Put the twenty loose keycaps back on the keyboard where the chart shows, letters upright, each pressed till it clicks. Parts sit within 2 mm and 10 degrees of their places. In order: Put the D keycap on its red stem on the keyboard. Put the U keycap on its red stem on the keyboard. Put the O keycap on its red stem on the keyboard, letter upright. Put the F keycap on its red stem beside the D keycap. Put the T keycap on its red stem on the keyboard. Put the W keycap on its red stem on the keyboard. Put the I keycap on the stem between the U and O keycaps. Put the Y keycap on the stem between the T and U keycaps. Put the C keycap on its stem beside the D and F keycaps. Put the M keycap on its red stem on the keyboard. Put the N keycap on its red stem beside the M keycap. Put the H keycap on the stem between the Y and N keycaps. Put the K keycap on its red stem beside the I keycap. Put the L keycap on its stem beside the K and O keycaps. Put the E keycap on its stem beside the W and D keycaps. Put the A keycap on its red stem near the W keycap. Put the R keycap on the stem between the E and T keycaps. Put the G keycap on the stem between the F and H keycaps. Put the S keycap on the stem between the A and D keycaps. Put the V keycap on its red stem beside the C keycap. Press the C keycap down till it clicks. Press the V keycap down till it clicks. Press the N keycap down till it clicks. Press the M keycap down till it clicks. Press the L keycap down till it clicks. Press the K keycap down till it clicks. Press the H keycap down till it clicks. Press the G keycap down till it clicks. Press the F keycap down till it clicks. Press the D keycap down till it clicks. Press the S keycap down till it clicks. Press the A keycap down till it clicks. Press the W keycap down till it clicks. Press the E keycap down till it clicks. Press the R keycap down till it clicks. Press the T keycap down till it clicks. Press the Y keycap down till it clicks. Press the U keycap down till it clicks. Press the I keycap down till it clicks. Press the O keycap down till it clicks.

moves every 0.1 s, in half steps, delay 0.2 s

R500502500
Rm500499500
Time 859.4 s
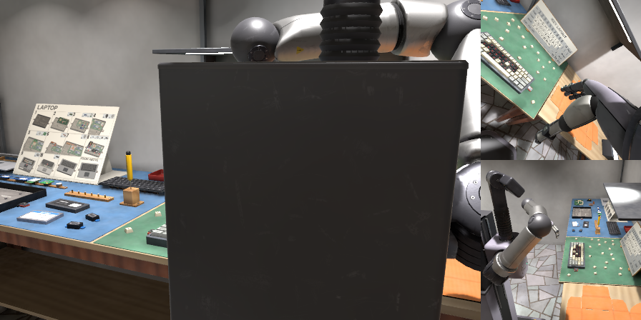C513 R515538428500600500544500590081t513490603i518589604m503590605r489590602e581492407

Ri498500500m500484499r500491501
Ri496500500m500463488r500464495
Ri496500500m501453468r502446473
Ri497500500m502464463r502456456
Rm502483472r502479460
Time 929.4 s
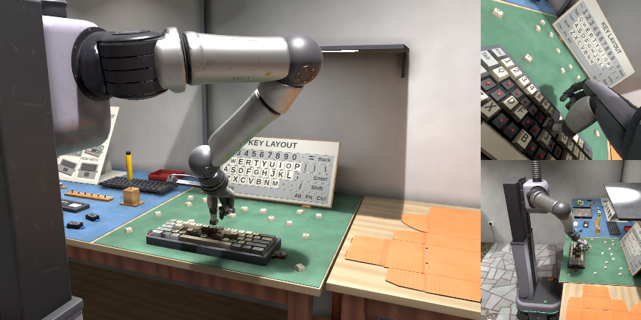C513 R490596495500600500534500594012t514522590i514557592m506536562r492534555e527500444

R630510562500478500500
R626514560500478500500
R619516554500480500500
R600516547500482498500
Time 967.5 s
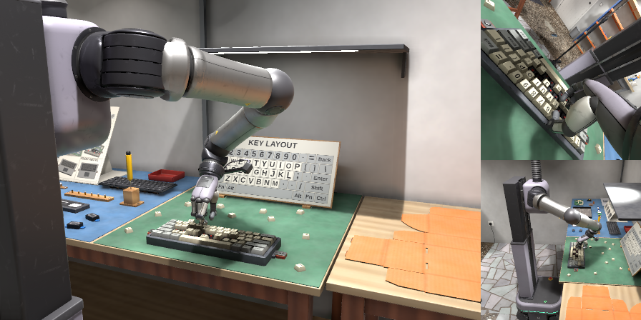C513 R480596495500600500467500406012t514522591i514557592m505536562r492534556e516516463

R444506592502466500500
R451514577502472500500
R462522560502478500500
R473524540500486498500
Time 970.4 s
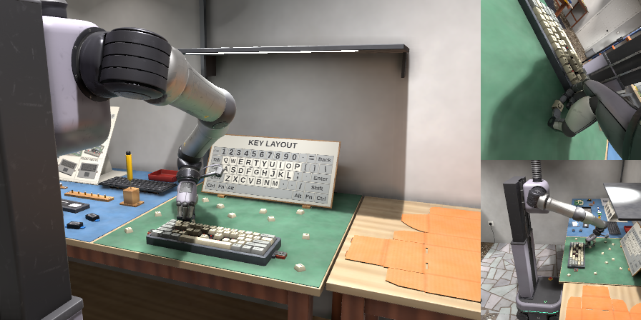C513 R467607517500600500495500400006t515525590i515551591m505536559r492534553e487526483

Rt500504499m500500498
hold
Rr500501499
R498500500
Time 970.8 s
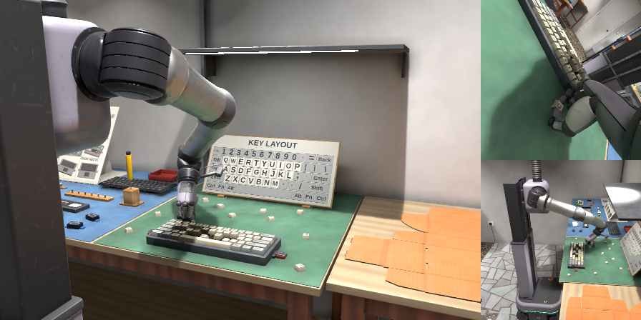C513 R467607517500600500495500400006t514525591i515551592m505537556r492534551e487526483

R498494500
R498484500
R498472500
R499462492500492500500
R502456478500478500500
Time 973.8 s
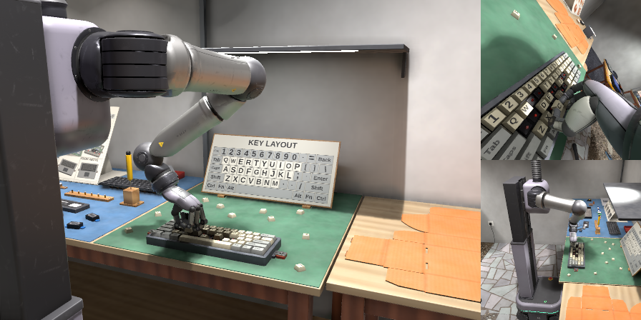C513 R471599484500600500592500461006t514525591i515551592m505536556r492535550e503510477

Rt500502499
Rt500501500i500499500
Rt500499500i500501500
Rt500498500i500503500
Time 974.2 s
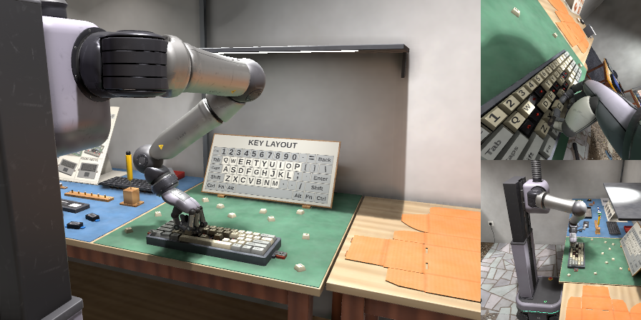C513 R471600484500600500592500461006t514525591i515551592m505536556r492535550e503511478

Rt500497501i500503500
Rt500498500i500503500
Rm500500503r500499503
Rm500500505r500499504
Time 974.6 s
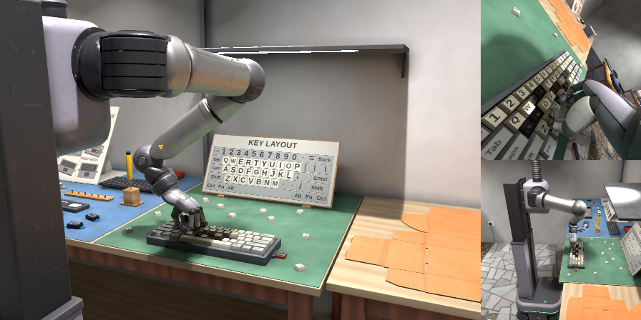C513 R471600484500600500592500461009t514524591i515553592m505536556r492535550e503511478

Rm500500505r500499504
hold
Rt500501500m500500502r500500502
hold
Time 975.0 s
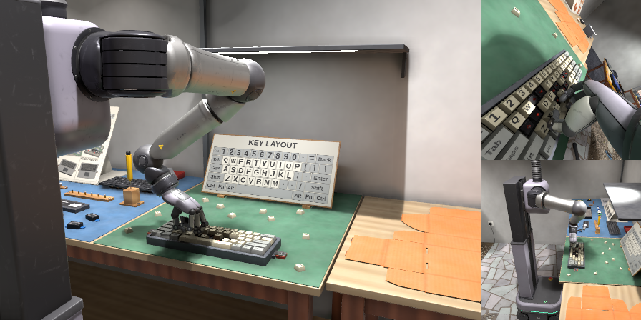C513 R471600484500600500592500461010t514523591i515555592m505536561r492534554e503511477

hold
R498496500
R500488500t500498500i499502500
R512484510500496500500
R529484521500490500500
R552488541500482500500
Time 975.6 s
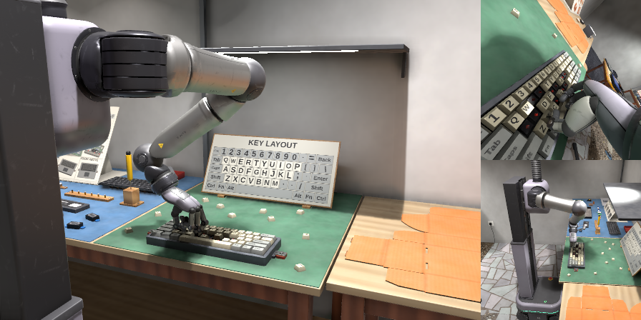C513 R471598484500600500592500461011t514523591i514556592m505536562r492534556e503510477

R574492557500476500500
R593496574500470500500
R606498583500466500500
R613498590500462500500
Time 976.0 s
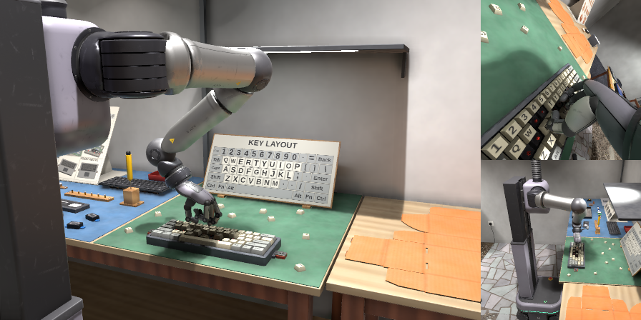C513 R480596491500600500596500471012t514522591i514557592m505536562r492534556e506505475

R617500590502462498500
R617508590502462498500e525492474
R615514590502462498500
R610518583500464500500
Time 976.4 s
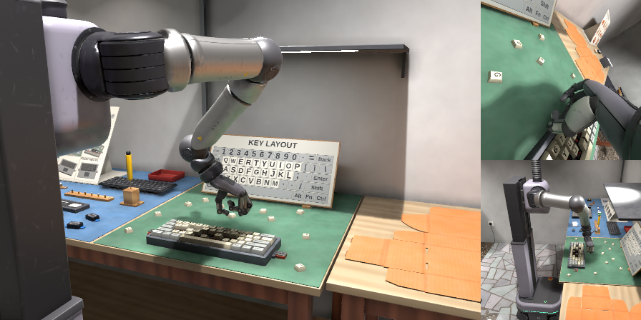C513 R501596508500600500600500494012t514522591i514557592m505536562r492534556e512500470

R601518578500466500500
R579514562500472500500
R557510546502480498500
R532510526502488498500
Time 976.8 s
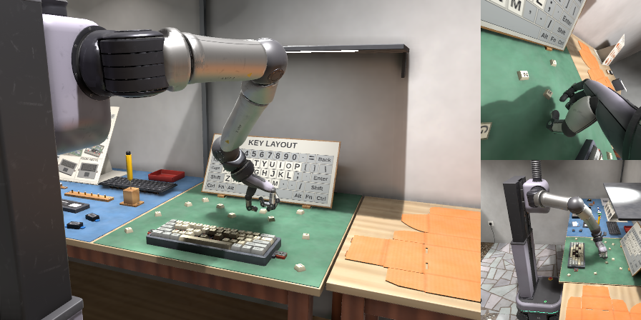C513 R518599521500600499599501513012t514522591i514557592m505536562r492534556e513502468

R514510512
hold
hold
hold
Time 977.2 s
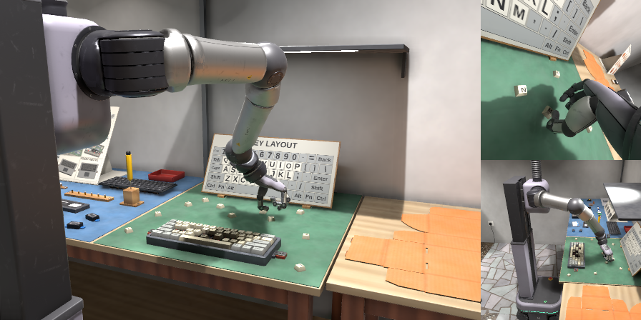C513 R523600524500600500598500519012t514522591i514557592m505536562r492534556e513503469

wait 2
R494512497
R491522494500498500500
R493528495
R494528497
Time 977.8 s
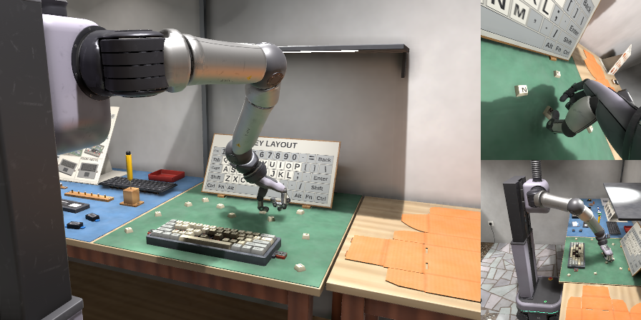C513 R523601524500600500598500519012t514522591i514557592m505536562r492534556e513503469

R496526499
R496522499t500504500i500495500
Rt500505500i501494500
hold
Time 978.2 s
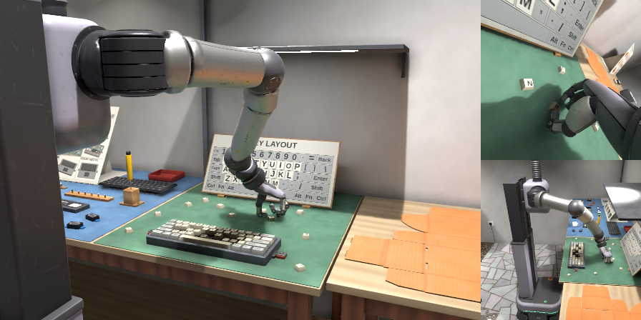C513 R522606523500600500598500520012t514522591i514557592m505536562r492534556e512507470

Ri501494500
Rt500500499i500496500
Rt500499499i500497498r500500499
Rt500501498m500500498r500500497
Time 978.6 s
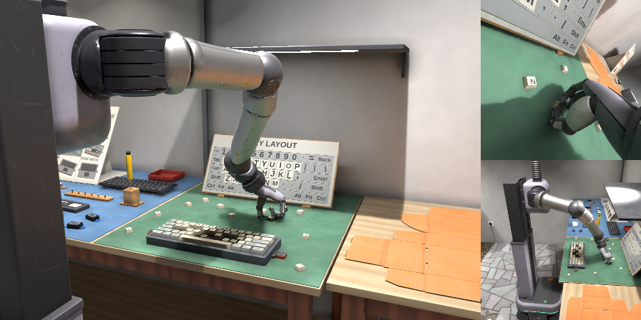C513 R522607524500600500598500520006t514526591i515552592m505536562r492534556e511507470

Rt501503499i501496498m500500497
Rt501504499
Rm500500497r500500498
R500502500m500500497r500500498
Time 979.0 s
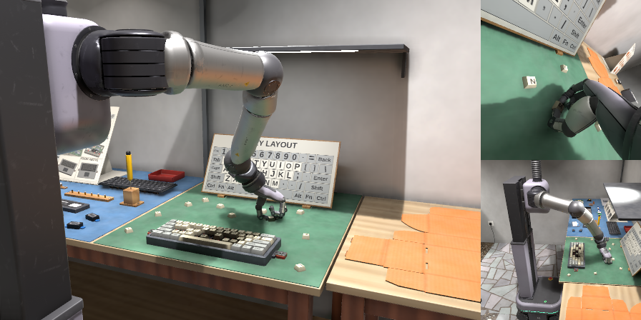C513 R522607523500600500598500520006t515525590i515551592m505536560r492534553e511507470

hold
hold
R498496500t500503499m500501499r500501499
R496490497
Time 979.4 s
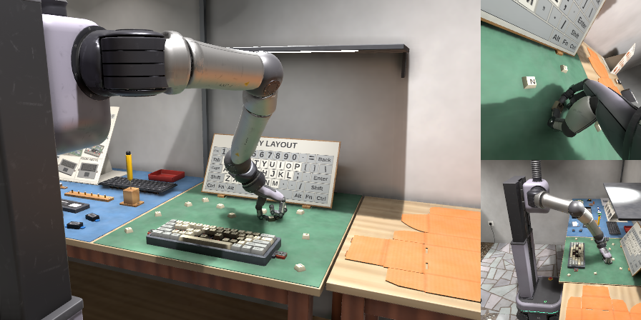C513 R522607523500600500598500520006t515525591i515550592m505536557r492534551e512507470

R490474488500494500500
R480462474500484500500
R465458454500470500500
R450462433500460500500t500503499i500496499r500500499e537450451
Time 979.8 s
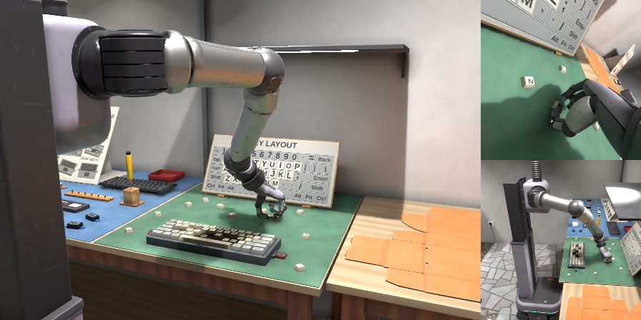C513 R521603522500600500597500523005t515526590i515549592m505537556r492535550e513504468

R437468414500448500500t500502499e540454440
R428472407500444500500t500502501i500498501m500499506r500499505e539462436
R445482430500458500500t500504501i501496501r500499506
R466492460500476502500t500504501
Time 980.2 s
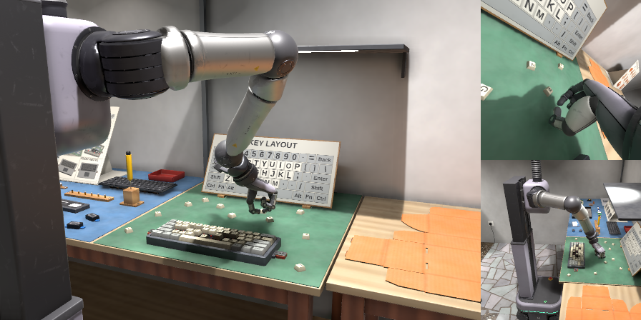C513 R512597509501600500588499548000t515529589i516546591m505537557r492534550e520496459

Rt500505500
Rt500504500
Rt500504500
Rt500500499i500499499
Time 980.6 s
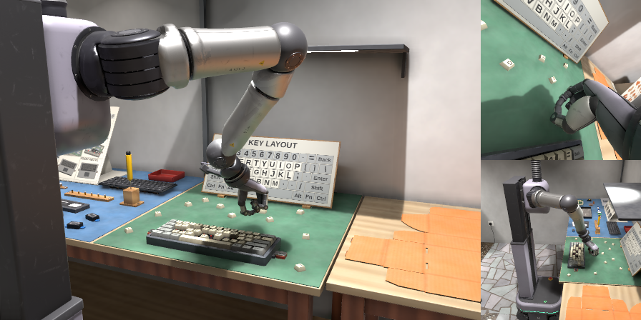C513 R508596505500600500582500557000t515533591i517543592m505536562r492534555e521495456

R503502507500504500500t500498499i500501499
R510504516500508500500t500493500i499507499
R521508534500518500500t500490501i499513500
R535512555500528498500t500490500i498513500
R545514570500536498500
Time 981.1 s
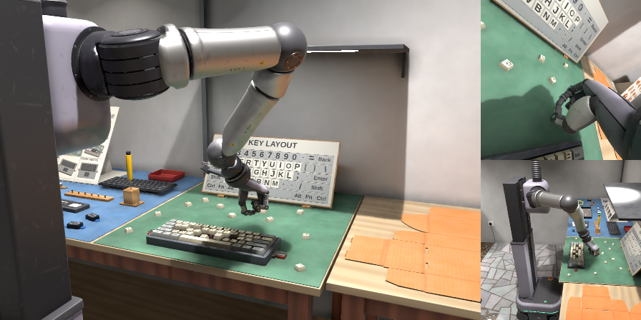C513 R509596506500600500584500554000t515530591i516547591m505536562r492534555e521495457

R550516577500540500500
R543514568500534500500t500499500
R532512550500526500500
R519510530500516500500
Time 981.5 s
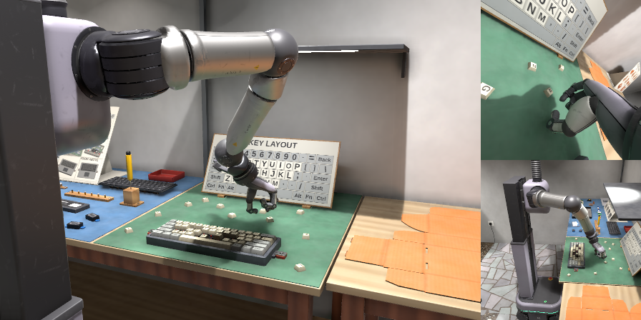C513 R516598515500600500592500539012t514522590i515557592m505536562r492534555e517497463

R508508513
R501508504
hold
hold
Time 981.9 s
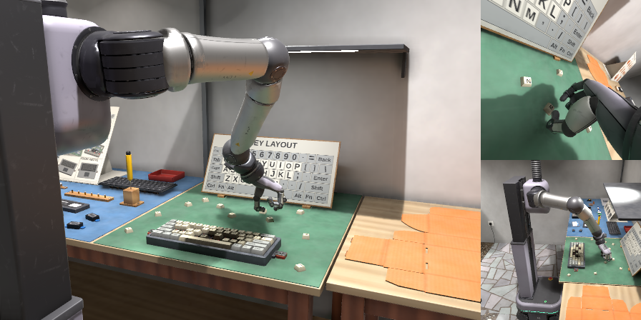C513 R520600522500600500596501528013t514522590i514558592m505536562r492534555e514501467

hold
hold
R500510500500502498500
R502520500
R502530500
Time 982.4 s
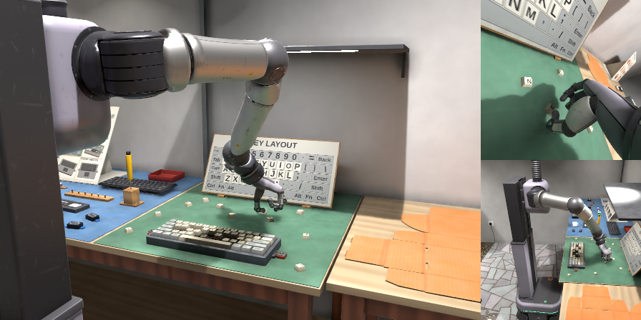C513 R520601522500600500596500528013t514522590i514558592m505536562r492534555e514501468

R500532500
R500526500
R498520500t500504500i500496500
R498512500t500505500i500495500
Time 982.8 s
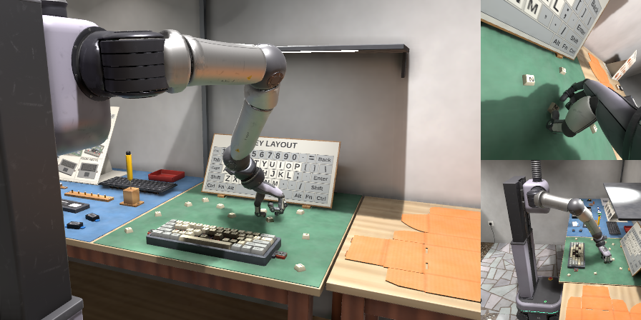C513 R521605522500600500596500527013t514521590i514558592m505536562r492534555e512505469

hold
Ri501495500
Ri501495500
Rt500499500i500499500
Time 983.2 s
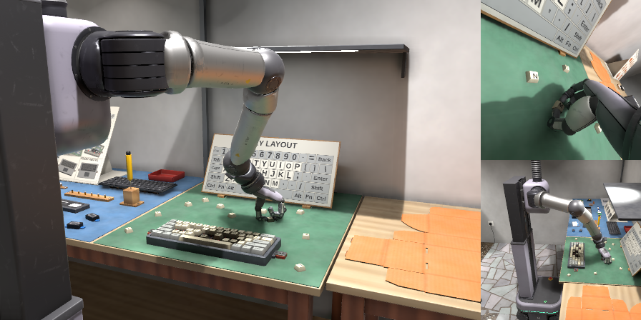C513 R521607522500600500596500527007t514525591i515554592m505536562r492534555e512506470

Rt500500499i500498499r500500499
Rt500501498i500498498m500500498r500500497
Rt501503498i501496498m500500497
Rt501503499
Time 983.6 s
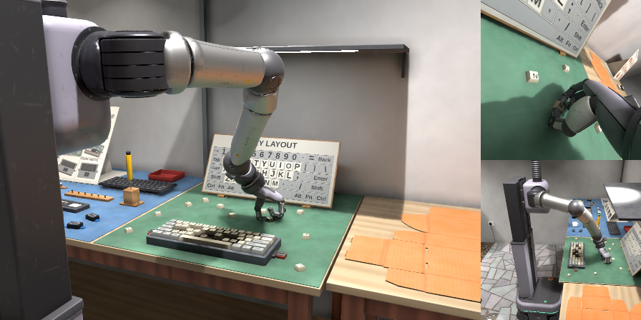C513 R521607522500600500596500527006t514525590i515551592m505536562r492534554e512506470

Rm500500497r500500498
Rt500503499m500500497r500500498
Ri500497499
hold
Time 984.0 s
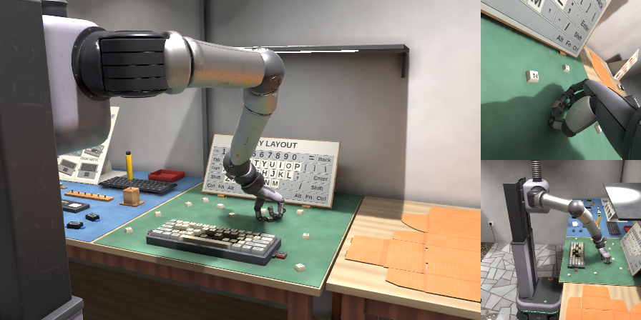C513 R521607522500600500596500527006t515525590i515551591m505536558r492534552e512506470

Rm500501499r500501499
R498498500
R498492500
R495480493500498500500
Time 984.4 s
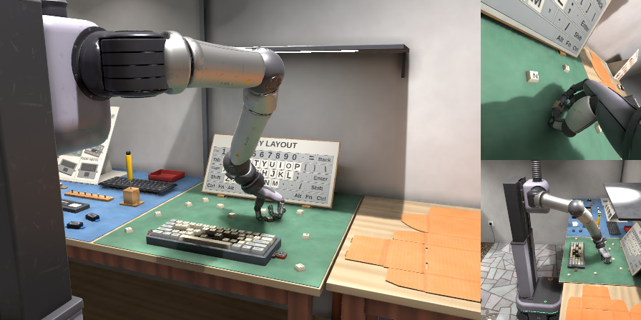C513 R521607522500600500596500527006t515525590i515551592m505537556r492535550e512506470

R487468482500490500500e522472477
R473460465500480500500
R459458444500468500500
R445462426500458500500
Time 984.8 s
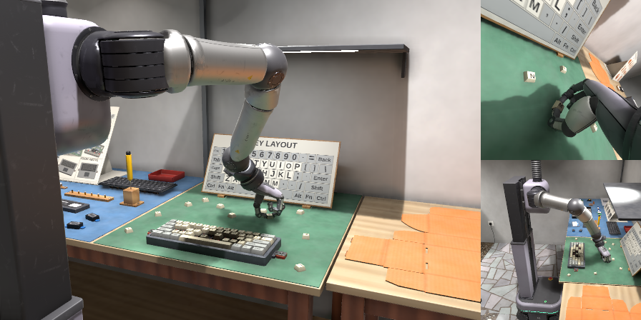C513 R520603521500600500596500530006t515525590i515551592m505537556r492535550e513504468

R434470412500448500500
R427478403500444502500
R423488400500442502500e533484437
R424496398500442502500
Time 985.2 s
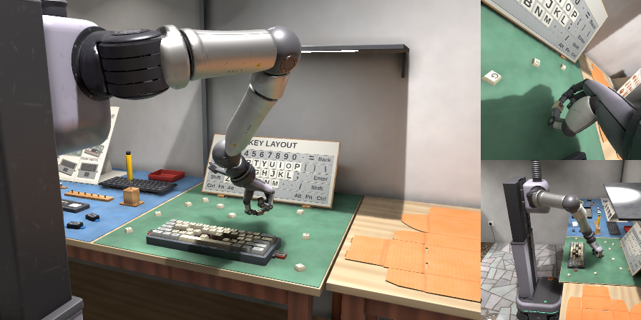C513 R511597509501600500585499552006t515525590i515551592m505537556r492535550e519496460

R424500398500440500500
R425502402500442500500
R430502409500446500500
R440504423500454502500
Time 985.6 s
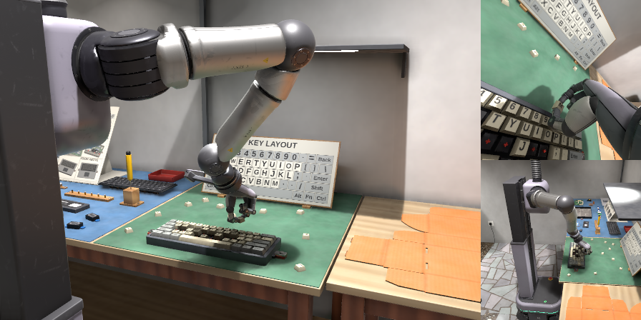C513 R497596490501600500560499580006t515525590i515551592m505537556r492535550e525494449

R453506439500464502500
R468510460498476502500
R483512479498488500500
R493512493e503510494
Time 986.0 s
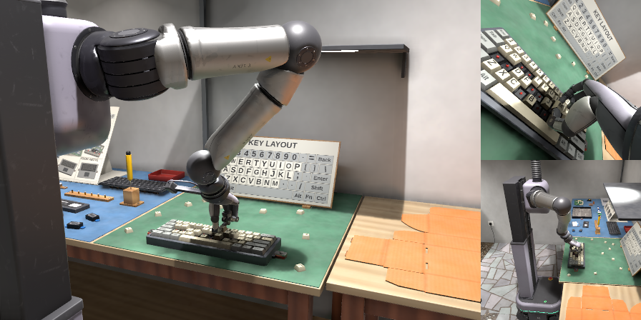C513 R490596479500600500541500591006t515525590i515551592m505537556r492535550e526495446

Re501510494
hold
hold
hold
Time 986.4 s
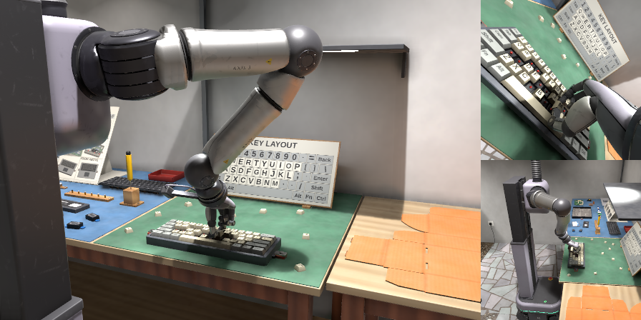C513 R488598478500600500538500592006t515525590i515551592m505537556r492535550e526497445

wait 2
R498506500
R498510500
R498512500
R498512502
hold
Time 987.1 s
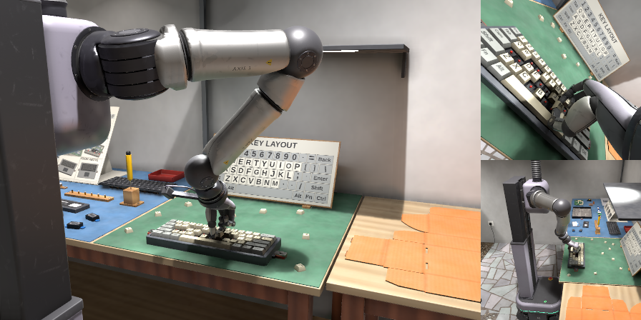C513 R488598477500600500538500592006t515525590i515551592m505537556r492535550e526497445

R498506500
R498504500t500501500i500499500
Rt500499500i500501500
Rt500497500i500502500
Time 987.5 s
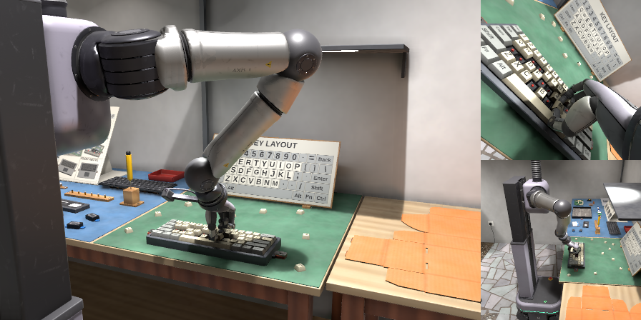C513 R488600478500600500538500592006t515525590i515551592m505537556r492535550e526499446

Ri500503500
Ri500503500
Rt500501500m500499503r500499503
Rt500501500m500499504r500499504
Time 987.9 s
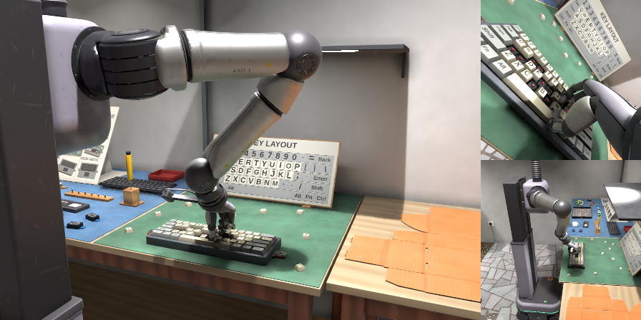C513 R488600477500600500538500592009t515523590i515553592m505537556r492535550e526499446

Rm500500504
hold
hold
R498494500
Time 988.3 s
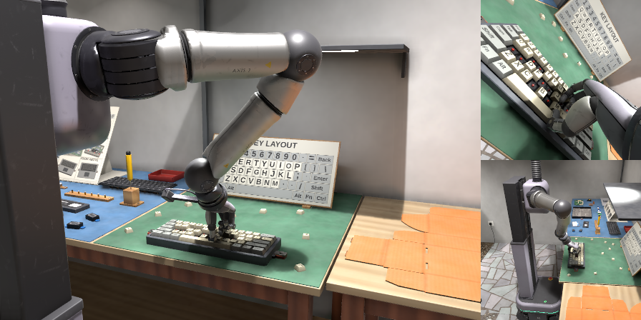C513 R488600477500600500538500592010t515523590i515555592m505537560r492534554e526499446

R499488504t499498500i499502500m500500501r500500501
R505484517m500500502
R514484535
R528488563
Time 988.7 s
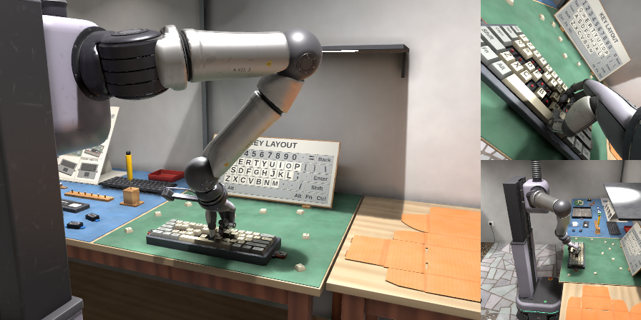C513 R489598478500600500538500592011t514522590i514556592m505537561r492534554e526497445

R540492590500502500500
R552496616r500500501
R559498632e474474548
R564504640500502500500e468484558
